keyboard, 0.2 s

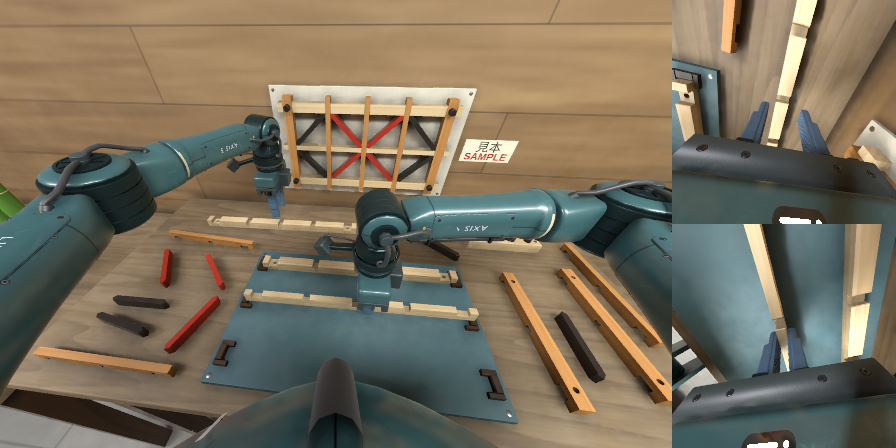R 62 392 231, 2 100 1, 11 -1 99, 11. L -161 368 512, 1 100 0, 9 0 100, 42. Base. Head 0 40. Camera 442, 0 64 77, 100 0 0

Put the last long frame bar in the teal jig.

R> f8 x11 L> a1 f23 s1
